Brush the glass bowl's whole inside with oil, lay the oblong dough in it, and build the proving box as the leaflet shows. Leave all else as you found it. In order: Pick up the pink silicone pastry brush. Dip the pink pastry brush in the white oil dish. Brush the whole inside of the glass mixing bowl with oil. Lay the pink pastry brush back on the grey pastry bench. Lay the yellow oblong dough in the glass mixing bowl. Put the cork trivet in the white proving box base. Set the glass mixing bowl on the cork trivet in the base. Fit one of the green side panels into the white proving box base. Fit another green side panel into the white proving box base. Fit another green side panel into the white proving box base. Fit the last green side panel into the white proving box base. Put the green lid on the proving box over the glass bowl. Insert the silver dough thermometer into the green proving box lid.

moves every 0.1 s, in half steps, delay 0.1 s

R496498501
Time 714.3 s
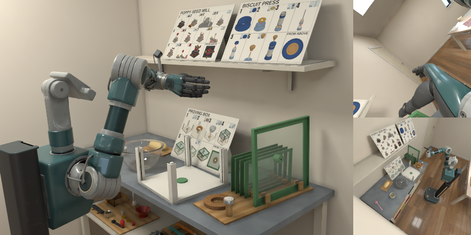C513 R522544580599509505505504400096t515488623i521606624m504606625r487607622l472604602e460526526

Rm500498500
Ri498500500m500481499r500489501l500498501
R496500499i496500500m500456485r500458494l502476507
Ri495500500m502445462r502437467l506446496
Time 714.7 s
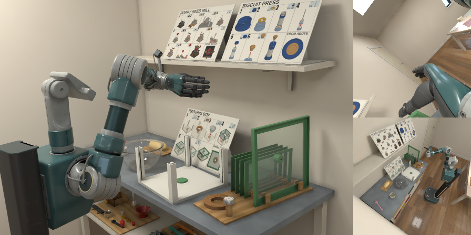C513 R522544580599510505505504400096t515488623i520606624m504593625r487599622l472602604e460526526

Rm502460457r503451448l507440468
Ri498500500m502484470l505463455
Rl501490466
Rm500499494l500500486
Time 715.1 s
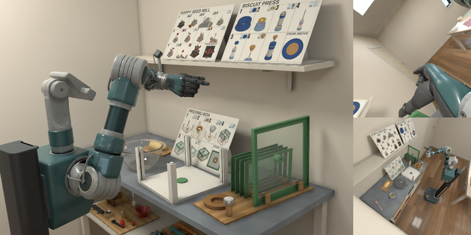C513 R522544580599510505505504400072t515488623i516605624m506544580r490540572l479538570e460526526

Ri500499500m500500496r500500495l500501494
R498500500502500502500t500506501i500494501m500500497
R500504502505498505500t500511501i500489501
R503510506510494513500t500512501i500486498
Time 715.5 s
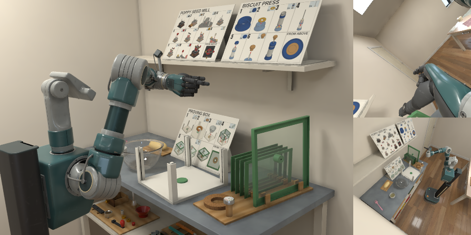C513 R522544580599510505505505400066t515492624i515601625m506544575r490540567l479539560e461526526

R507516509517492518500t500511499i500486492e541512488
R512518510522492523500t500511493i500486484e553516486
R516522512522490527500t500513485i500489486e560522483
R514524514524490527500t500510484i501490491e556522481
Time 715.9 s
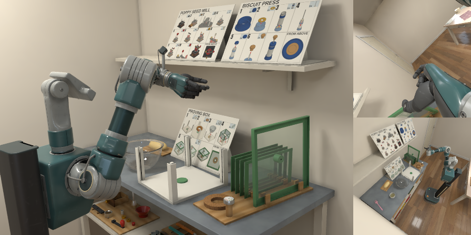C513 R525548582597523512508518402039t515508620i516580613m506544575r490540566l479539560e467528523

R514524512525490529500t501508489i502491497
R514524512525490529500t501511495i501495499
R514524514525488529500t500504500i500499500
R516526514527488528500t500504499i501494498m500500498r500501498l500500498
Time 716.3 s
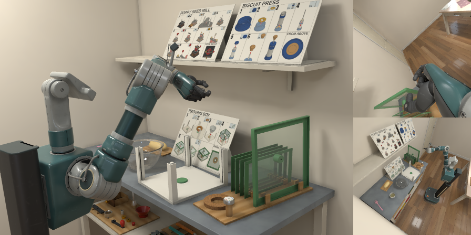C513 R528554586589539524509537407021t516521607i517571607m506544575r490540566l479539560e477531519

R516526512527488528500t500499500i500498501m500500499r500501500l501500500
R516526512525490529500t501502500
R516524512525490529500t501502499i500499500
R516526514525488529500t501509497i501492496m500500498r500500498l500500498
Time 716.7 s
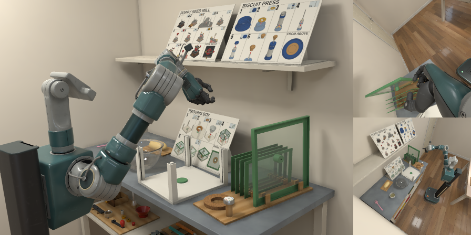C513 R532560589577550539507555417018t517523607i517568608m506544574r490541566l479539560e485535515

R516526512525488529500t500501500i500501500m500500501r500499500l499500500
R516526512527488528500t500499501
R516526512527490528500r500500501l500500501
R516528514525490529500
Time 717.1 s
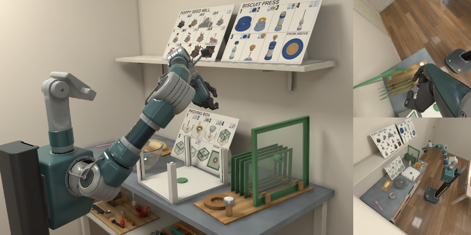C513 R535566592563556555500570429016t517525606i517568608m506544574r490540566l478539559e493541510

R516528514525488529500
R516528512525488529500
R514528510525490529500e531534477
R510528513525492529500
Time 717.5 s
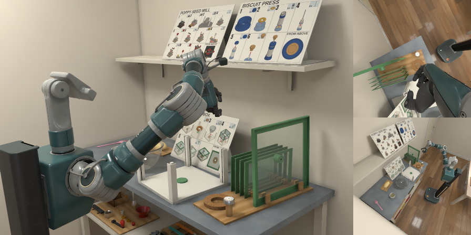C513 R539572595546556569489581442017t517525606i517569608m506544574r490540566l479539560e500548505

R506528513525494531500
R506528511525496533500
R503528510523496533500
R500528510523496531500
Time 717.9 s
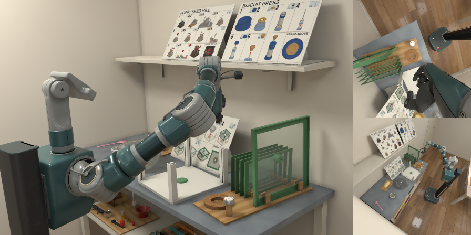C513 R541578598532551580472585456017t517525606i517569608m506544574r490540566l479539560e506556501

R494528513521498531500
R492528511521500533500
R489528510520502535500
R487526508520504535500
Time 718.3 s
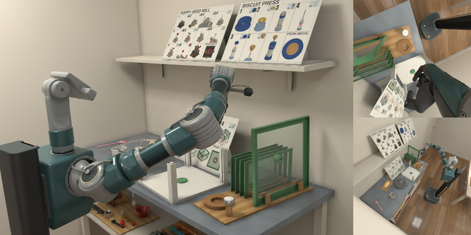C513 R540584601520544587452582469017t517525606i517569608m506544574r490540566l479539560e511564498

R483524509519504534500
R479524509517506534500
R475524508516506536500e509528482
R473524508514506536500e509532482
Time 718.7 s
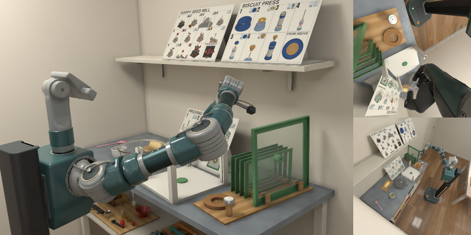C513 R537589603514537592432571481017t517525606i517569608m506544574r490540566l479539560e514572495

R471524506514508536500e509532480
R469524507512510537500e509536480
R466522505512510537500e507532479
R464520505510510537500e507534481
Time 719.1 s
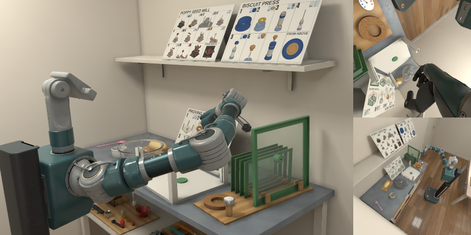C513 R531594605511532594415552492017t517525606i517569608m506544574r490540566l479539560e516578491

R462518504510510537500e505530479
R460520506509510535500e505534481
R460520506509512535500e503530477
R462520504508512537500e503532479
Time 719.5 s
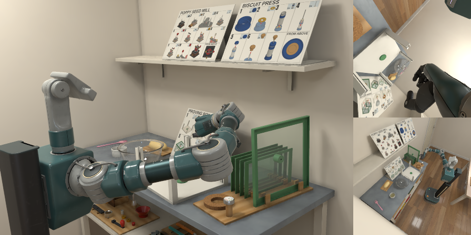C513 R524598606510528595404528502017t517525606i517569608m506544574r490540566l479539560e517584486

R462520504508510537500e501530478
R462520504510510537500
R460518506510512537500
R464518505509510533500
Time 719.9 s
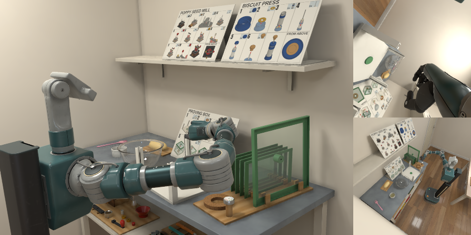C513 R517602608512525596401501512017t517525606i517569608m506544574r490540566l479539560e517590482

R468516505506508529500
R474512504506508523500
R480508501505506518500
R486504500503502510500
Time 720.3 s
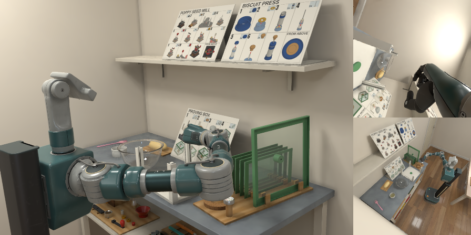C513 R511606609513523596403481518017t517525606i517569608m506544574r490540566l479539560e517596480

hold
hold
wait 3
R494498501
hold
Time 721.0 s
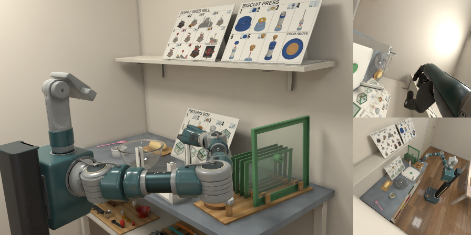C513 R510606609513523597404478518017t517525606i517569608m506544574r490540566l479539560e517597479

R494498499
R496498499
hold
hold
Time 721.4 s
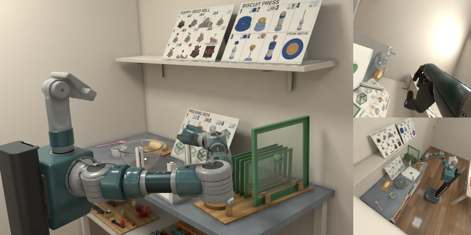C513 R510606609513523597404478518017t517525606i517569608m506544574r490540566l479539560e517597479

R496496501
R496490501e500492498
R496480501e500482498
R496470499e500472498
R496462499e500464498
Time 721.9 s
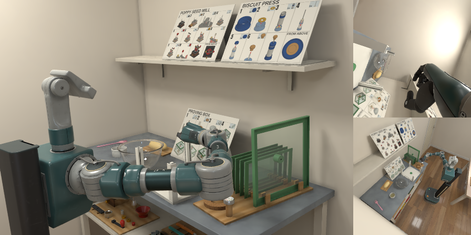C513 R510603609513523597404478518017t517525606i517569608m506544574r490540566l479539560e517595479

R498454498e500458498
R498446500e500454500
R496444501e500454500
R496450501e500456500
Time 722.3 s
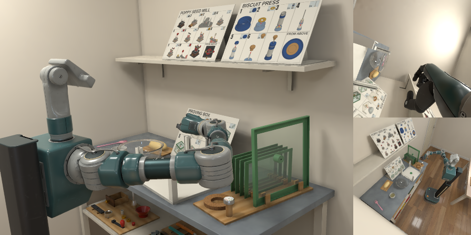C513 R510593609513523597404478518017t517525606i517569608m506544574r490540566l479539560e517586479

R496456501e500458498
R498460500e500460498
R496458499e500462498
R496458499e500462498
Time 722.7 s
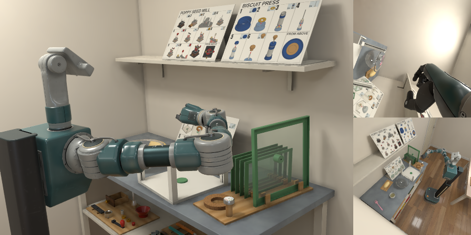C513 R510584609513523597404478518017t517525606i517569608m506544574r490540566l479539560e517577479

R496458499e500462498
R496460501e500462500
R496460501e500462500
R496460501e500462500
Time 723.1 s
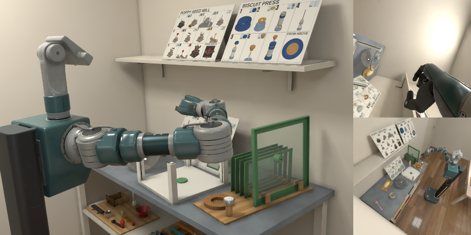C513 R510576609513523597404478518017t517525606i517569608m506544574r490540566l479539560e517569479

R496462499e500464498
R496464499e500466498
R498462500e500466498
R498464500e500466500
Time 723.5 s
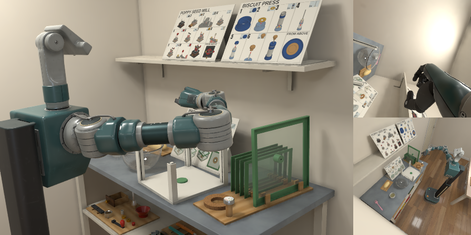C513 R510568609513523597404478518017t517525606i517569608m506544574r490540566l479539560e517561479

R496466501e500468500
R496468499e500470498
R496466499e500470498
R496464499e500468498
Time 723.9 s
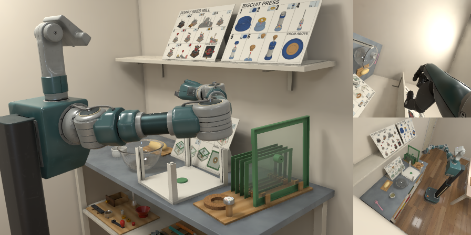C513 R510561609513523597404478518017t517525606i517569608m506544574r490540566l479539560e517554479

R496464501e500466500
R496468501e500468500
R496470501e500470500
R496470501e502472498
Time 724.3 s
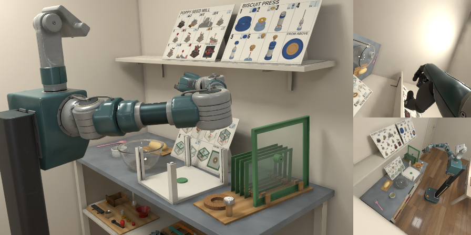C513 R510554609513523597404478518017t517525606i517569608m506544574r490540566l479539560e517547479

R496460499e500464498
R496460499e500464498
R496462499e500466498
R496466501e502464498
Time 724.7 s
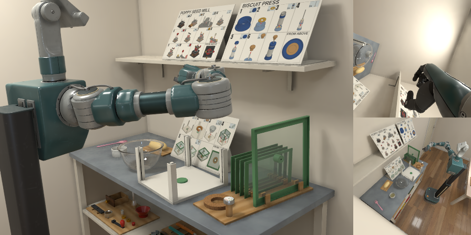C513 R510547609513523597404478518017t517525606i517569608m506544574r490540566l479539560e517540479

R496466501e500462500
R496474501e500470500
R496484501e500484498
hold
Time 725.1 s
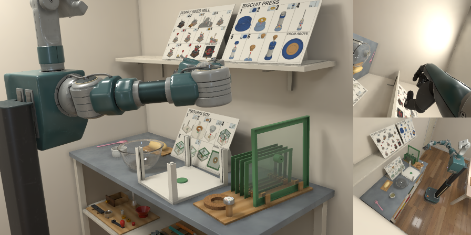C513 R510541609513523597404478518017t517525606i517569608m506544574r490540566l479539560e517533479

R496498499
hold
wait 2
B502502501
B505506504
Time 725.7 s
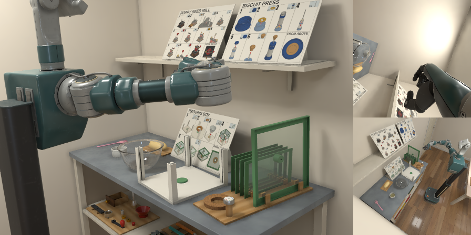C513 R510541609513523597404478518017t517525606i517569608m506544574r490540566l479539560e517532479

B510511507
B515516511
B521521514
B525526518
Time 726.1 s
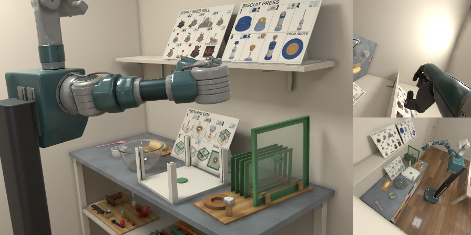C513 R507541618511522597404478516017t517525606i517569608m506544574r490540566l479539560e517532487

B529530521
R496498501 B532534524
B535538526
B539543528
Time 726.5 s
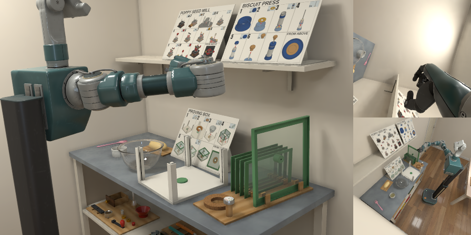C513 R499541643505523597403478510017t517525606i517569608m506544574r490540566l479539560e517532511

B542546530
B545549532
B546551534
B548553535
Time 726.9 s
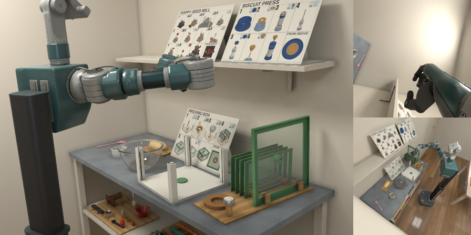C513 R484541677496523597402478501017t517525606i517569608m506544574r490540566l479539560e514532546

B550554536
B551556537
B551557538
B551557538
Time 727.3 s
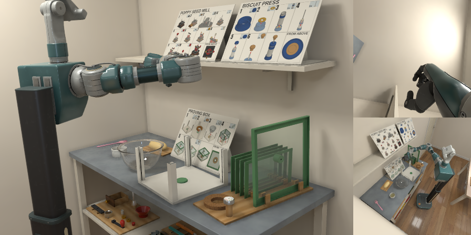C513 R462541716486523596403478491017t517525606i517569608m506544574r490540566l479539560e506532588

B551556538
B551555537
B549554536
B548552535
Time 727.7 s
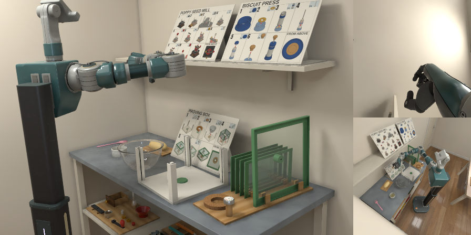C513 R436541754475523594404478480017t517525606i517569608m506544574r490540566l479539560e493532631

B546550534
B544548532
B541545529
B538541527
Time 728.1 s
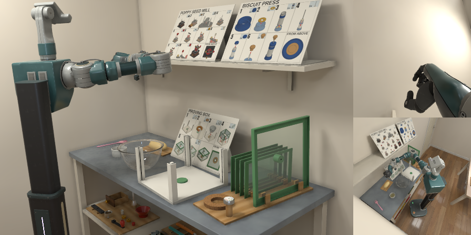C513 R409541784466523591407478471017t517525606i517569608m506544574r490540566l479539560e478532668

B534537525
B530533523
B527529519
B523524516
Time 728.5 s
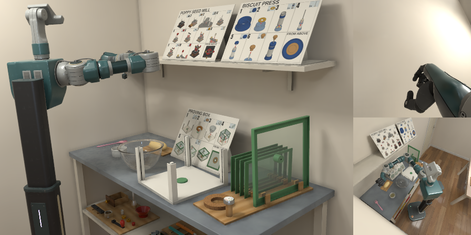C513 R388541805460523589409478465017t517525606i517569608m506544574r490540566l479539560e464532695

B519519513
B514514510
B509509506
B504504503
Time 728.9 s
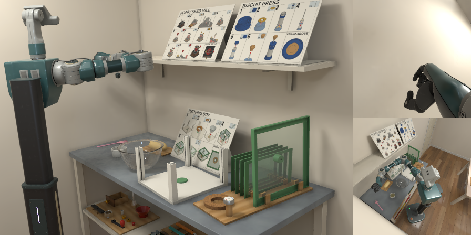C513 R377541815457523587410478462017t517525606i517569608m506544574r490540566l479539560e455532710

hold
hold
hold
hold
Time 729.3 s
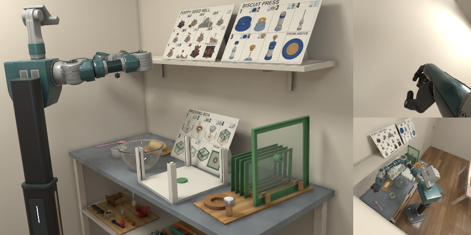C513 R376541815457522587410478461017t517525606i517569608m506544574r490540566l479539560e454532711

R494512503496504503500
R496524503493508505500
R498542502489514508500
R499556506485518510500
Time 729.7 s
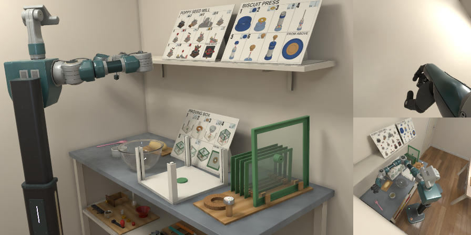C513 R376544816459524588410475465017t517525606i517569608m506544574r490540566l479539560e454533712

R500570510482522515500
R498576512480526517500
R498582512478528517500
R498582510476528516500
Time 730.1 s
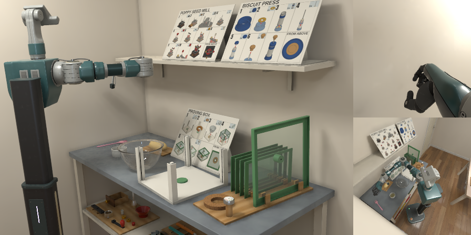C513 R377559819471533590409461485017t517525606i517569608m506544574r490540566l479539560e454540712

R500582512476526514500
R500582512476526514500
R500582514475526512500
R500580514473526510500
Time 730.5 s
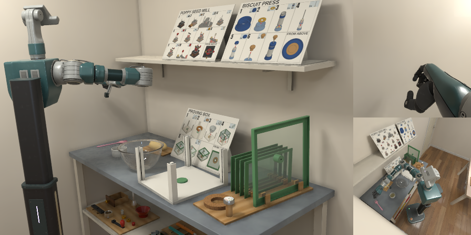C513 R378578822484546587413451510017t517525606i517569608m506544574r490540566l479539560e453552712

R500576514471524510500
R500578514471524508500
R500578514471524506500
R500576514469522507500
